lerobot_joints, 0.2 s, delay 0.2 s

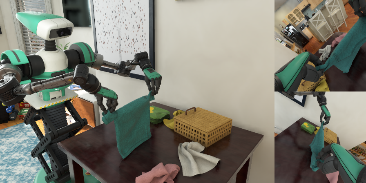R joints 89 27 -65 66 103 -79 -39, 594 -56 981, -11 6 -99, 22 97 3, 0, tips 15 42 122, 23 57 124, 6 58 124, -10 43 56, -22 42 51. L joints 53 56 -27 105 61 -71 12, 590 270 974, 14 -5 -99, -94 31 -15, 0, tips 16 -43 122, 23 -58 125, 6 -58 124, -10 -43 56, -22 -42 51. Torso joints 209. Camera 1264 -603 1352, -63 71 -32, 75 66 -3
{"right_j1.pos": 89.4, "right_j2.pos": 27.3, "right_j3.pos": -64.6, "right_j4.pos": 66.4, "right_j5.pos": 102.9, "right_j6.pos": -79.2, "right_j7.pos": -38.9, "right_grip.pos": 0, "right_thumb_x.pos": 15.1, "right_thumb_y.pos": 42.1, "right_thumb_z.pos": 122.0, "right_index_x.pos": 23.2, "right_index_y.pos": 57.1, "right_index_z.pos": 124.2, "right_middle_x.pos": 6.5, "right_middle_y.pos": 57.5, "right_middle_z.pos": 124.1, "right_ring_x.pos": -10.4, "right_ring_y.pos": 42.5, "right_ring_z.pos": 56.0, "right_little_x.pos": -21.8, "right_little_y.pos": 41.8, "right_little_z.pos": 50.7, "left_j1.pos": 52.8, "left_j2.pos": 56.1, "left_j3.pos": -27.2, "left_j4.pos": 105.0, "left_j5.pos": 60.9, "left_j6.pos": -70.7, "left_j7.pos": 11.9, "left_grip.pos": 0, "left_thumb_x.pos": 16.3, "left_thumb_y.pos": -42.8, "left_thumb_z.pos": 122.0, "left_index_x.pos": 23.2, "left_index_y.pos": -58.2, "left_index_z.pos": 125.0, "left_middle_x.pos": 6.1, "left_middle_y.pos": -57.6, "left_middle_z.pos": 124.3, "left_ring_x.pos": -10.1, "left_ring_y.pos": -43.2, "left_ring_z.pos": 55.9, "left_little_x.pos": -21.8, "left_little_y.pos": -41.5, "left_little_z.pos": 51.0, "t1.pos": 209.3}

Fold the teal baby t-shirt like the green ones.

{"right_j1.pos": 97.0, "right_j2.pos": 22.7, "right_j3.pos": -65.2, "right_j4.pos": 56.0, "right_j5.pos": 104.3, "right_j6.pos": -82.1, "right_j7.pos": -35.3, "right_grip.pos": 0, "right_thumb_x.pos": 16.9, "right_thumb_y.pos": 51.4, "right_thumb_z.pos": 118.5, "right_index_x.pos": 22.2, "right_index_y.pos": 51.6, "right_index_z.pos": 122.2, "right_middle_x.pos": 6.3, "right_middle_y.pos": 52.9, "right_middle_z.pos": 121.6, "right_ring_x.pos": -10.6, "right_ring_y.pos": 42.8, "right_ring_z.pos": 55.8, "right_little_x.pos": -21.3, "right_little_y.pos": 41.8, "right_little_z.pos": 50.6, "left_j1.pos": 64.0, "left_j2.pos": 50.5, "left_j3.pos": -28.5, "left_j4.pos": 96.4, "left_j5.pos": 62.8, "left_j6.pos": -76.4, "left_j7.pos": 6.2, "left_grip.pos": 0, "left_thumb_x.pos": 16.4, "left_thumb_y.pos": -52.7, "left_thumb_z.pos": 118.0, "left_index_x.pos": 22.3, "left_index_y.pos": -52.0, "left_index_z.pos": 122.6, "left_middle_x.pos": 6.3, "left_middle_y.pos": -52.0, "left_middle_z.pos": 122.0, "left_ring_x.pos": -10.2, "left_ring_y.pos": -43.5, "left_ring_z.pos": 55.7, "left_little_x.pos": -21.4, "left_little_y.pos": -41.5, "left_little_z.pos": 50.9, "t1.pos": 209.4}
